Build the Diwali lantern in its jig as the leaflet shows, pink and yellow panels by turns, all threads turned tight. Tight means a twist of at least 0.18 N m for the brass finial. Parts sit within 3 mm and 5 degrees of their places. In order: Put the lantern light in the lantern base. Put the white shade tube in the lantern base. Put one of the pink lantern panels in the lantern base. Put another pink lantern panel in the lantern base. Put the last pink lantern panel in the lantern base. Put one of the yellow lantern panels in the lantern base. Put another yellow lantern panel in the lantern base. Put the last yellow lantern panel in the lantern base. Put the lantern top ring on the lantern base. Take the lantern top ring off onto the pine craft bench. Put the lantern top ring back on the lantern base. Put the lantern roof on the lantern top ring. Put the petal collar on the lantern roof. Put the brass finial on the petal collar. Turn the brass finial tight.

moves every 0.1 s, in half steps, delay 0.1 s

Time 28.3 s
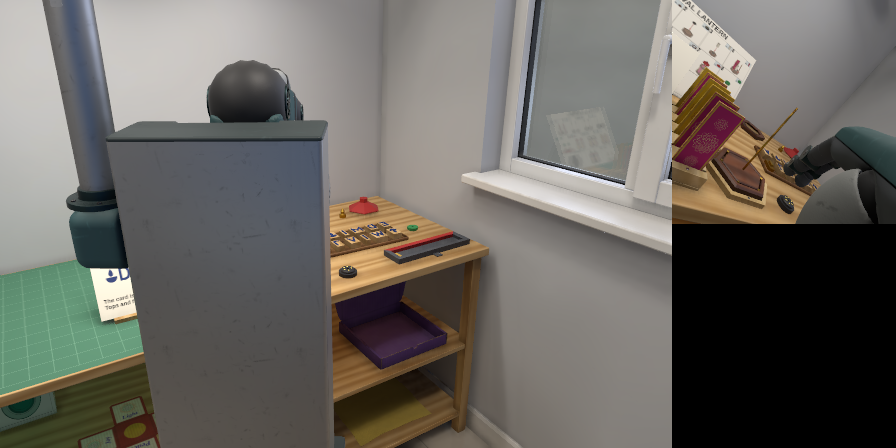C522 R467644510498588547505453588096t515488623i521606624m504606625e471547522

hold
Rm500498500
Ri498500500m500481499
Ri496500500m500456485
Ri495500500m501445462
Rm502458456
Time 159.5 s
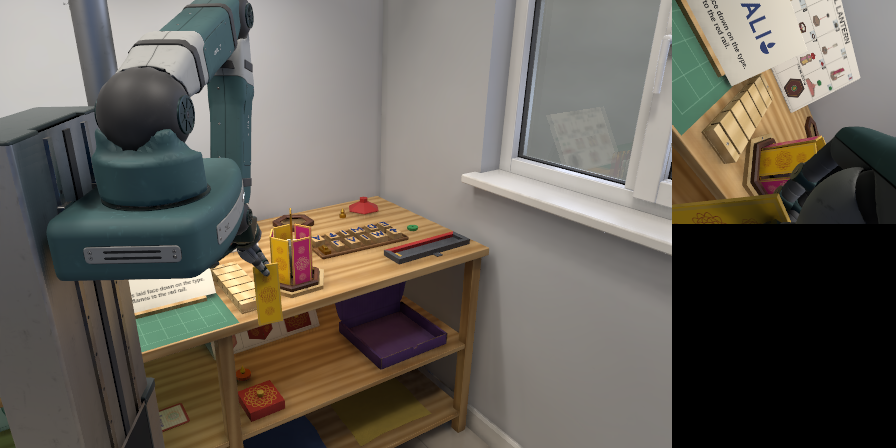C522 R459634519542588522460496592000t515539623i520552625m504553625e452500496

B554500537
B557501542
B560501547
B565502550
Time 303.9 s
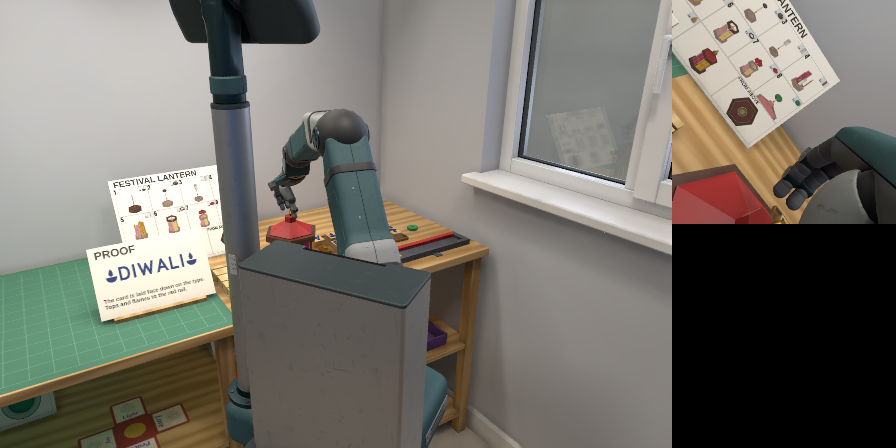C522 R465625596513597518448491585047t515516624i521578625m504577625e502551483

hold
hold
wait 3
Rt500498501i500503501m500496499
Rt500490501i499512501m500484490
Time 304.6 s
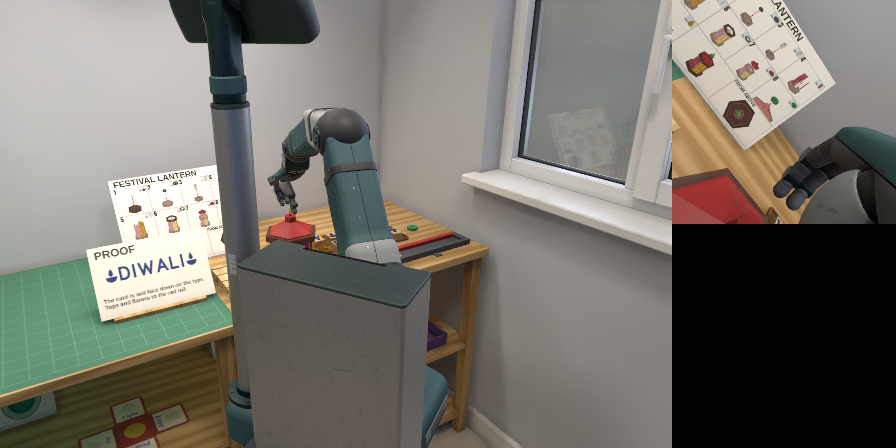C522 R465623596513597518448491585047t515516624i521578625m504577625e502550482

Rt500480500i497520500m501470471
Rt500477499i495520499m502473461
Rt500481497i496516497m502484462
hold
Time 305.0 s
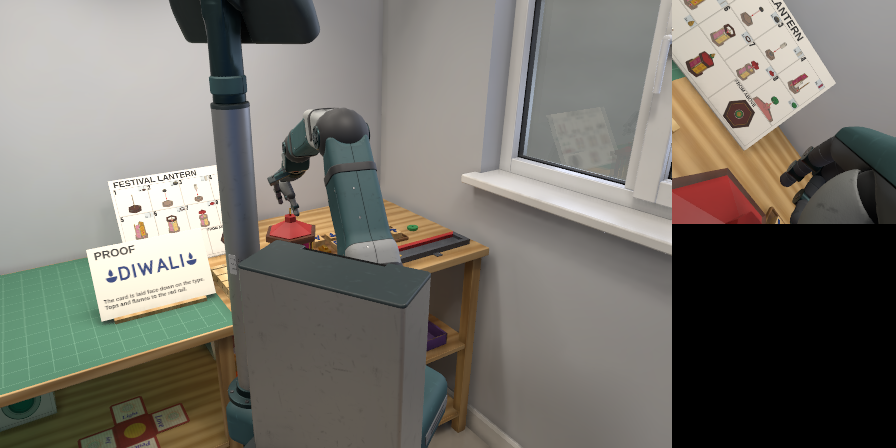C522 R465623596513597518448491585060t515498625i518597626m505549598e502550482

hold
Rm500500497
hold
Rm500500499
hold
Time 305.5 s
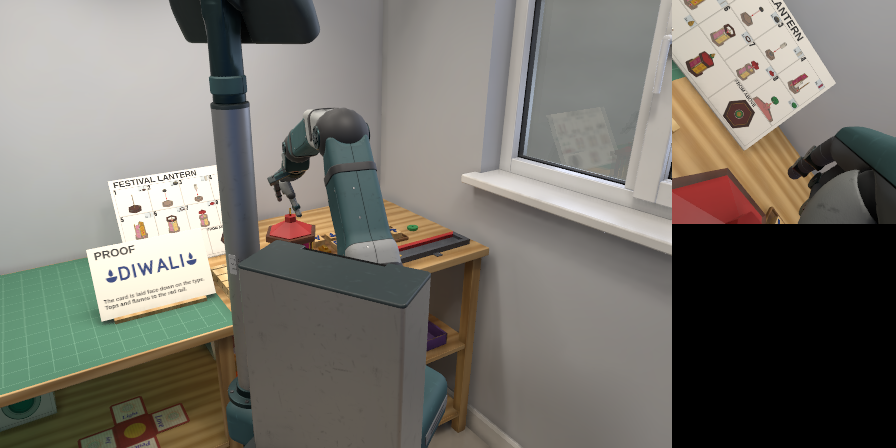C522 R465623596513597518448491585072t515488623i516605624m506544574e502550482

R503496501t500513502i500488502
R513482503499502498500t500518502i500482502
R527478505499504498500t500517501
R552506510497508499500t500512500i500488500
R573542513497512499500t500503500i500498500
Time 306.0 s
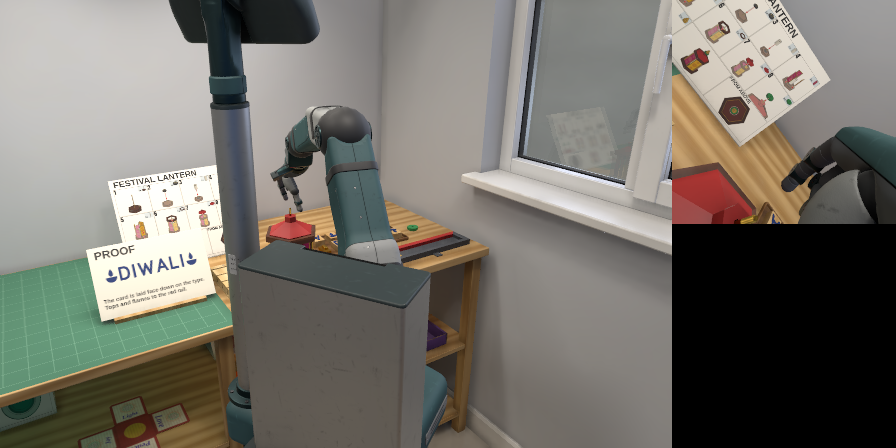C522 R469620597514597518449492586046t515505624i516588626m506544574e503550482

R587564513497514499500t500509500i500491500m500500498
R590566511497514499500t500504500i500499500m500499500
R590566507497514499500t500509500i500493500m500500499
R588572506497514499500t500499500i500499500m500500501
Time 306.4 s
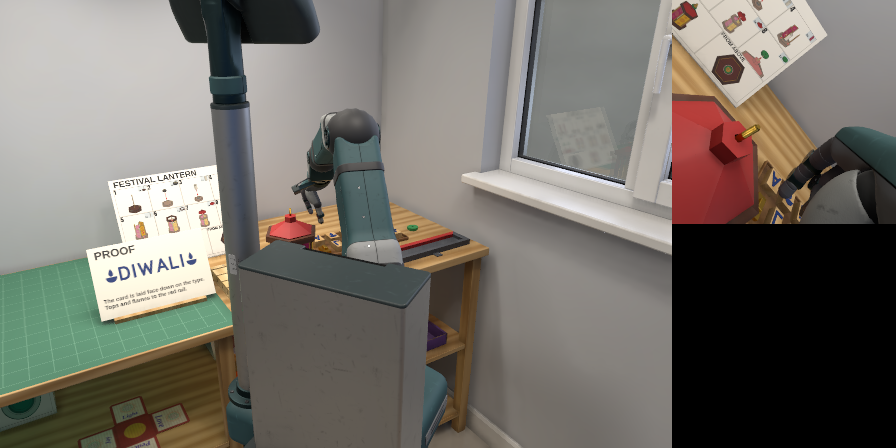C522 R486632599517598514458494591035t515512624i516582626m506543574e507551485

R578582504497512499500t500499500i499500500
R563590502499510498500
R543596501500506500500
R525594501500504500500
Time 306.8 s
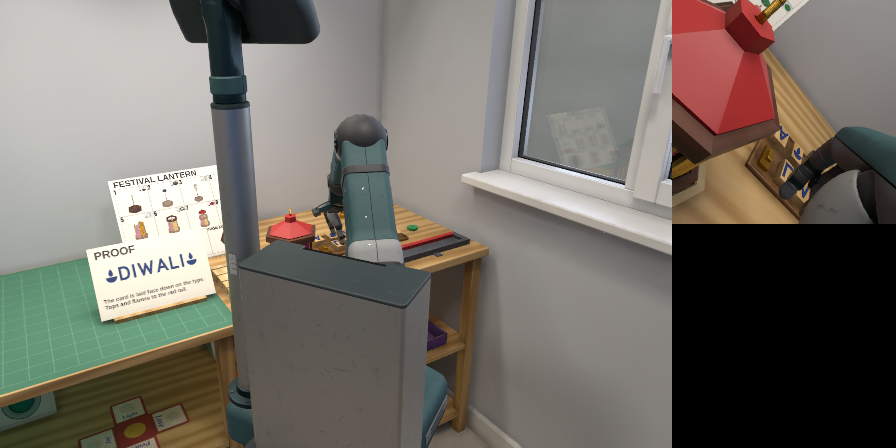C522 R501652599518598511466496594035t515512624i515581626m506544574e512556492

R513578500
R506556499
R502528499
hold
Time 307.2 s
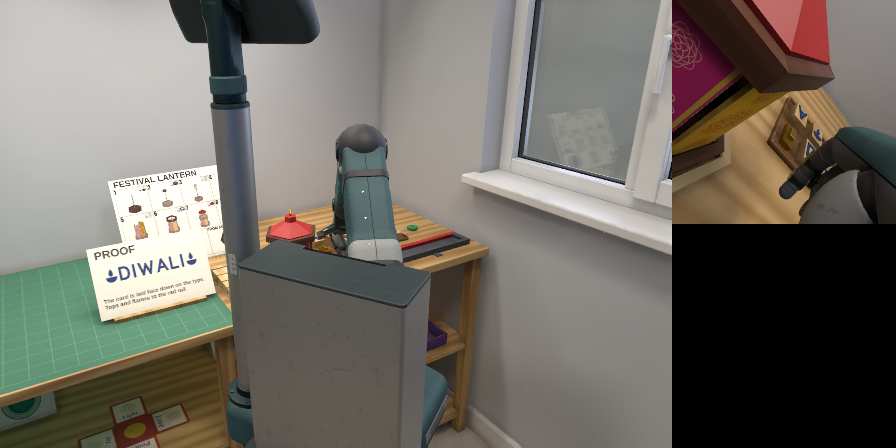C522 R502664599518598511467496594035t515512624i515582626m506544574e512560496

R500500500
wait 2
B505500500
B514500499
B525500498
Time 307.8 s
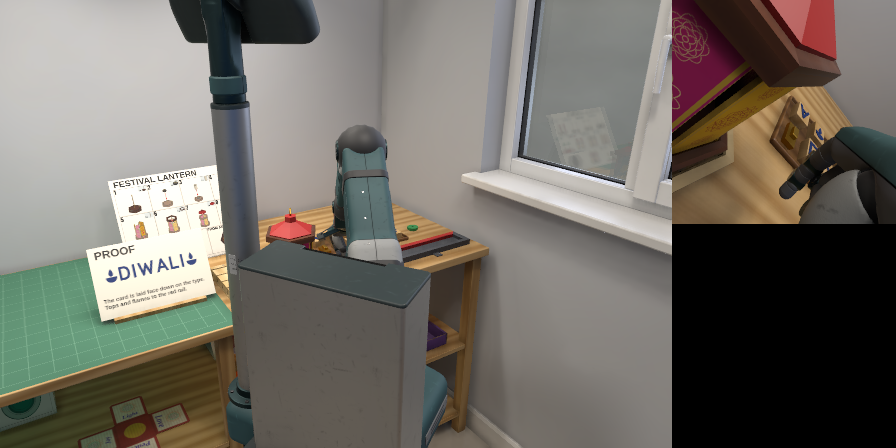C522 R503664599518598511467496594035t515512624i515582626m506544574e512561497

B534500497
B542500497
B550500496
B558500496
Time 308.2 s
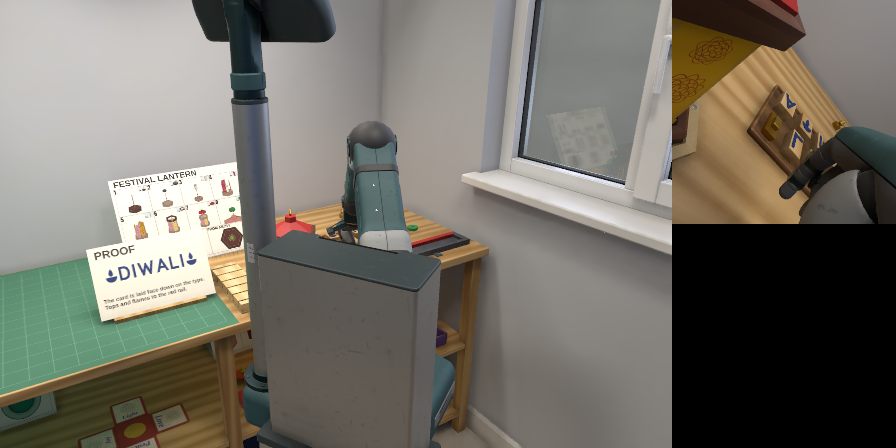C522 R510664610518598511467496594035t515512624i515582626m506544574e519561508

B564500495
B569500494
B571500493
B573499494
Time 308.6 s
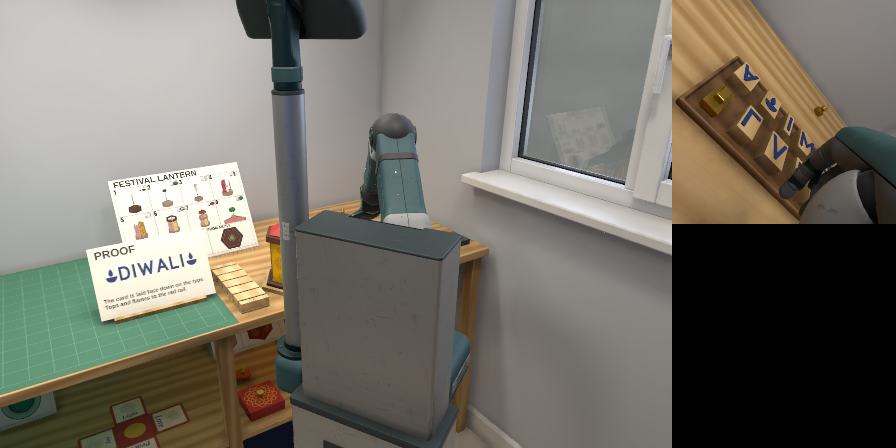C522 R524664633519598510469496595035t515512624i515582626m506544574e532561531

B574499494
B573500495
B571500496
B567500494
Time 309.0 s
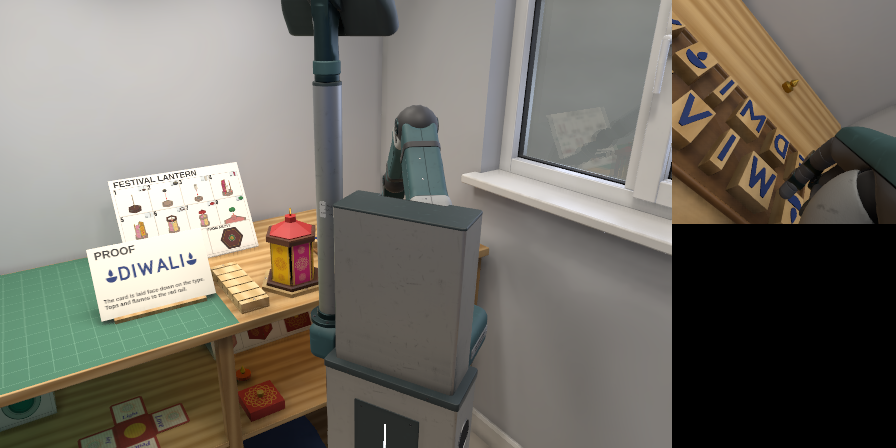C522 R544665662519598510470496595035t515512624i515582626m506544574e552561563

B562499494
B556500495
B549500497
B541500497
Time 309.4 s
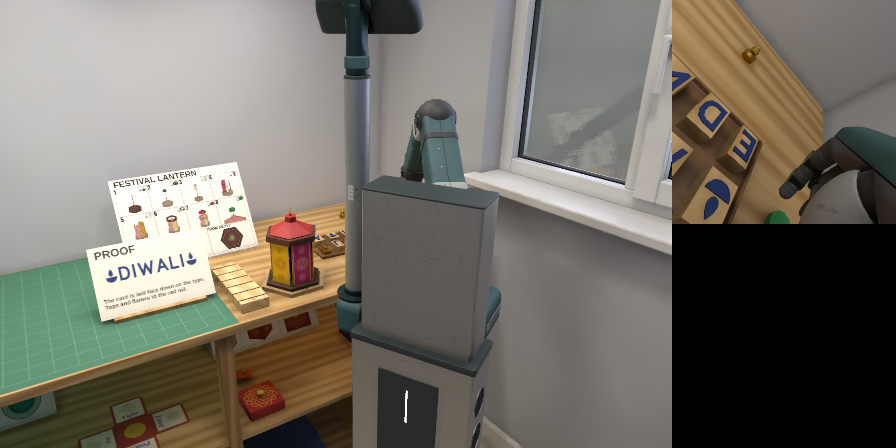C522 R559665681519598510472496596035t515512624i515582626m506544574e562561578

B531500496
B522500498
B512500500
hold
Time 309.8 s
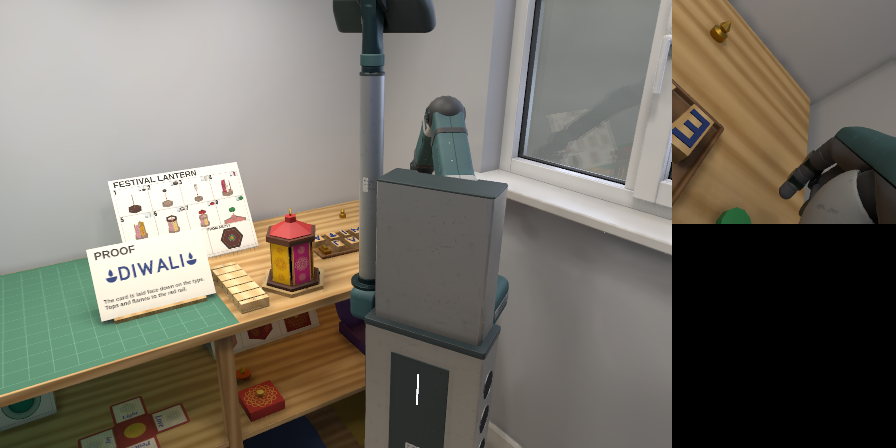C522 R567665693519598510472496596035t515512624i515582626m506544574e570561590

hold
hold
hold
R500524504
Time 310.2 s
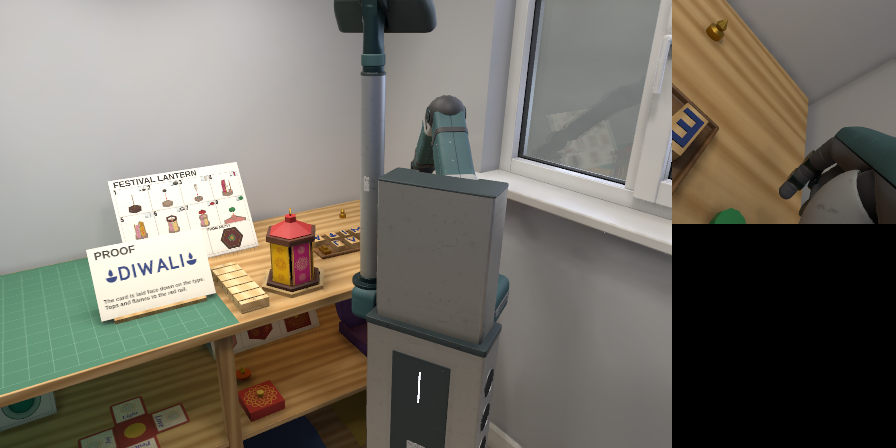C522 R567664693519598510472496596035t515512624i515582626m506544574e570561591

R499544507
R499556507
R501552506
R501546502
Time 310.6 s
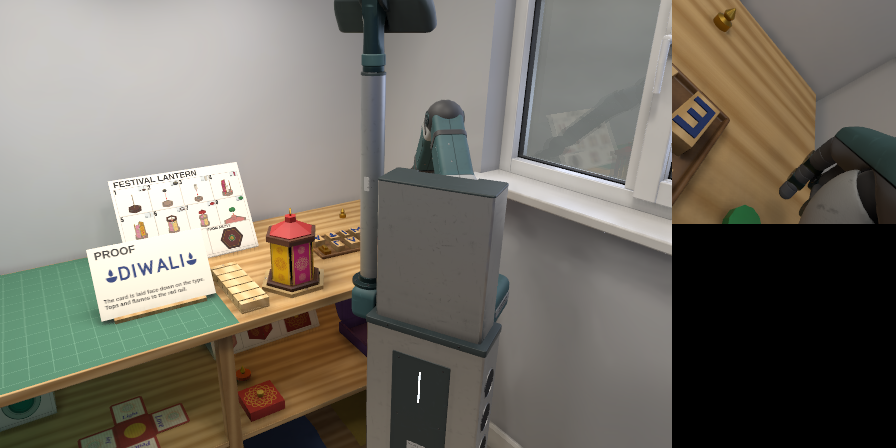C522 R567672695519598509472496596035t515512624i515582626m506544574e570564595

R501538502
R500524500
hold
hold
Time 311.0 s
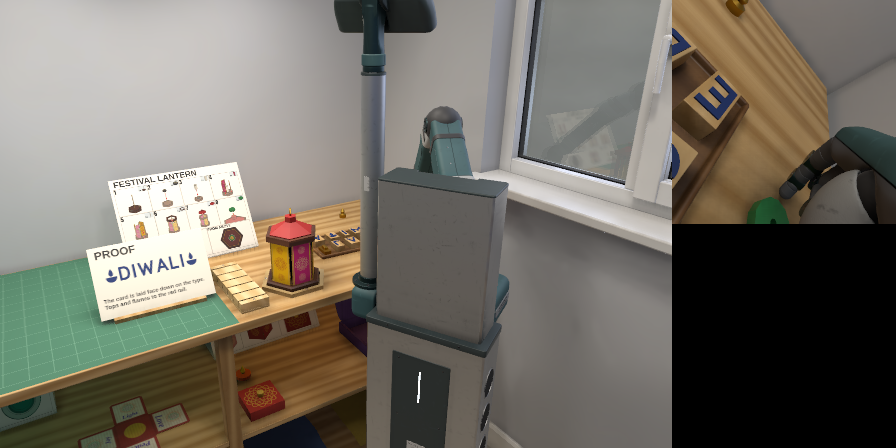C522 R567679695519598510472496596036t515512624i515582626m506544574e570569598

hold
Rt500505500i500495500
hold
Ri500495500
Ri500494500
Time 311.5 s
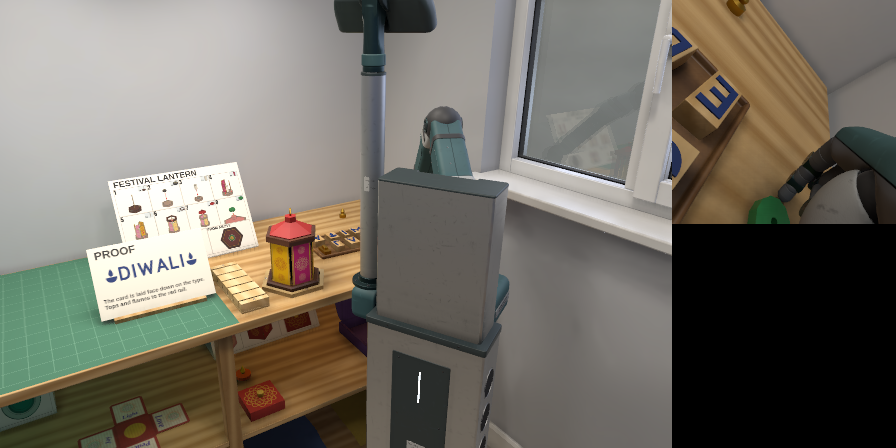C522 R567679695519598509472496596032t515513624i515577626m506544574e570569598

Rt500505500i500494500
Ri500493500
Rt501500500i500493500
Rt500499500i500493500
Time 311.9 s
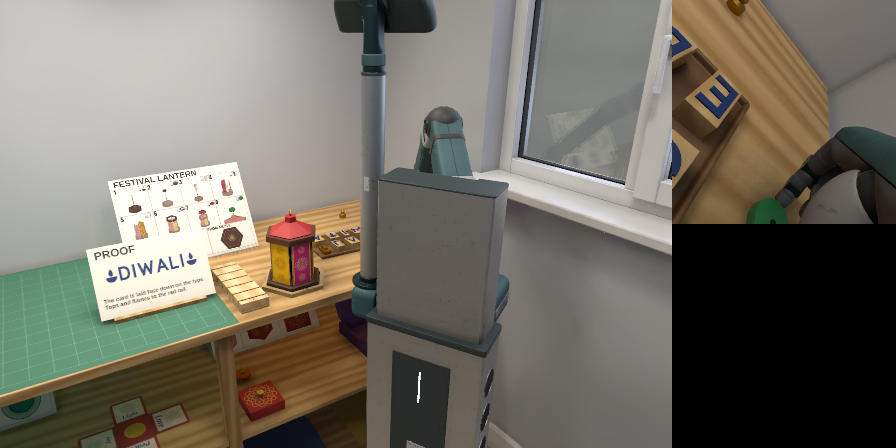C522 R567679695519598509472496596028t515514624i515571626m506544574e570569598

Ri500493500
Ri501493500
Rt500502500i500497499
Rt501508500i501494498m500500499
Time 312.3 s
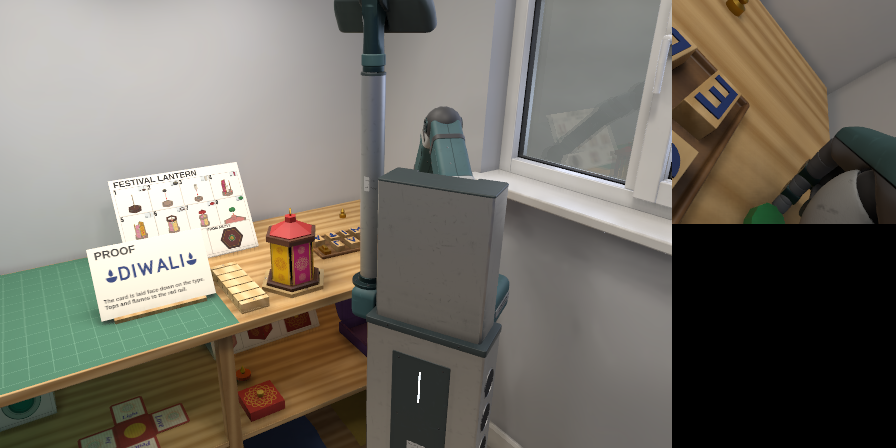C522 R567679695519598509472496596026t515513624i515564626m506544574e570569598

Rt501513499i501490497m500500497
Rt502515498i502488496
Rt501514498m500500497
Rt501515498i502488496m500500497
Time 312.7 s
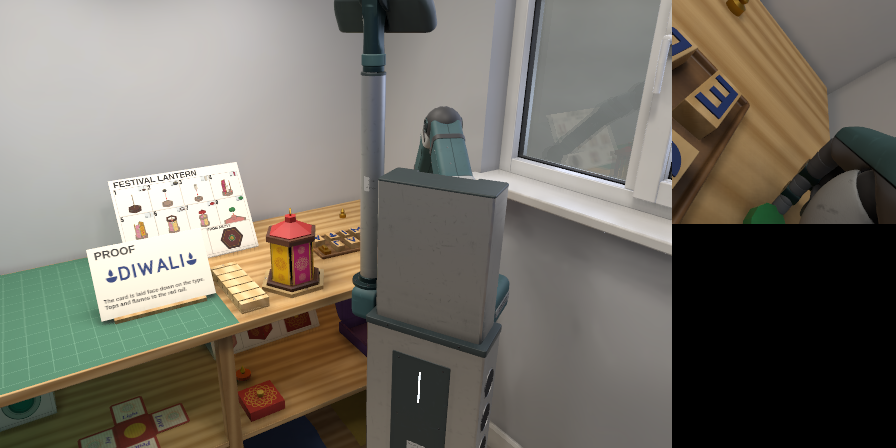C522 R567679695519598509472496596024t515514624i515563625m506544571e570569598

Ri502488497m500500497
Rm500500497
hold
R500500500t502515498m500500497
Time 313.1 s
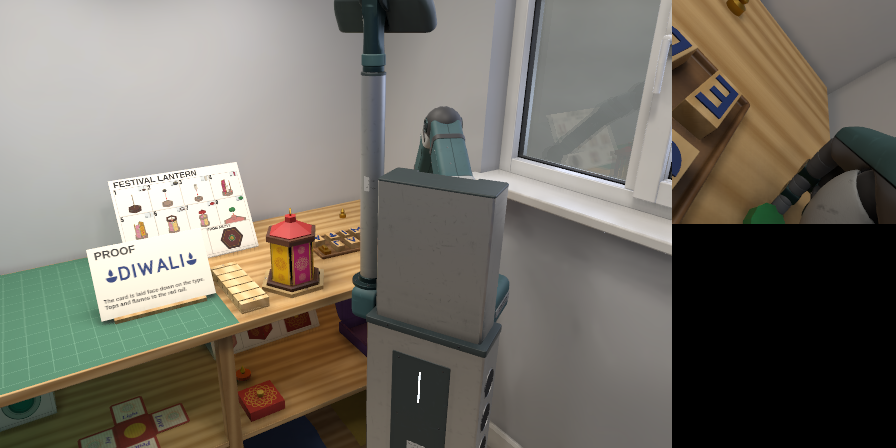C522 R567679695519598509472496596024t515514624i516563626m507544568e570569598

R497482499
R495460498
R481442489503498501500t501511499i501491497m500500497
R464440478500494500500t501507499i500494498m500501498
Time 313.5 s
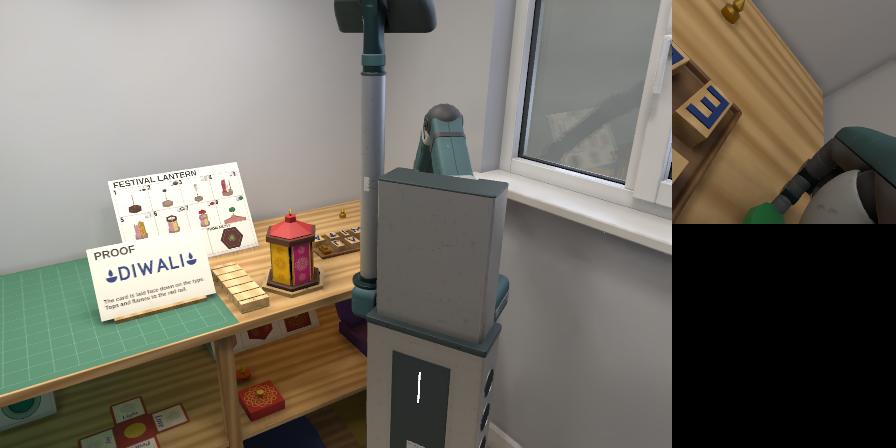C522 R567674695519598510472496596024t515515624i516563626m507544566e570567597

R441452462500488500500t501508499m500501499
R423466449500486500500m500500501
R416474439500484500500
R416476434500482500500
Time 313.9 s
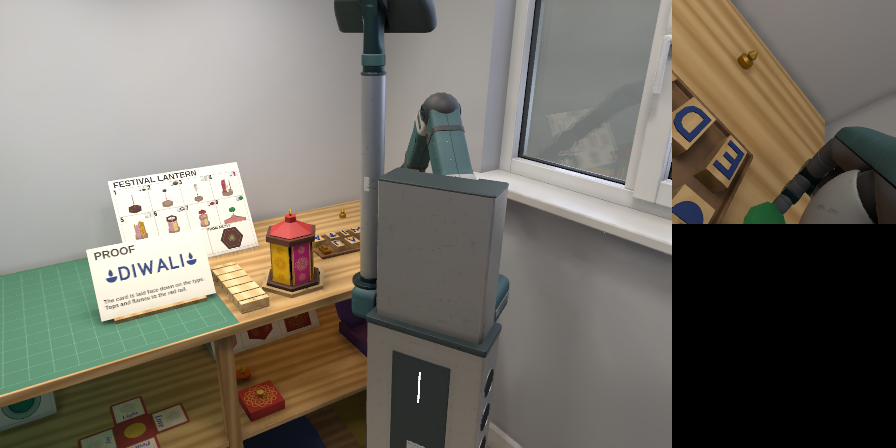C522 R552664685518598512463495593024t515515624i515564626m507544565e565557586

R416476430498482501500t500509499i501492498
R419478426498482501500t500510499i501490498
R420476424498482501500t501511499i502489497m500501499
R423476422498482501500t501512499i502488497
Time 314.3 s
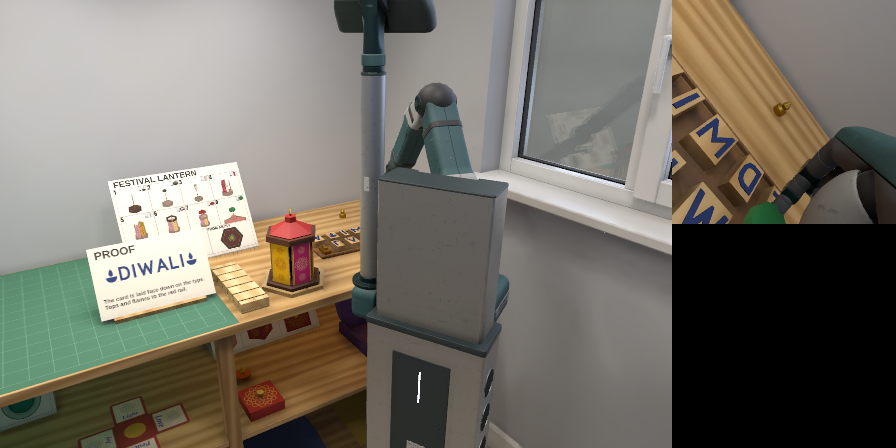C522 R536660671516598514452495587024t515515624i515564626m507544565e560550576

R426476418498482501500t501514498i502487496
R431476414498482501500i502487496m500500499
R434474412498480501500
R437474409498480501500
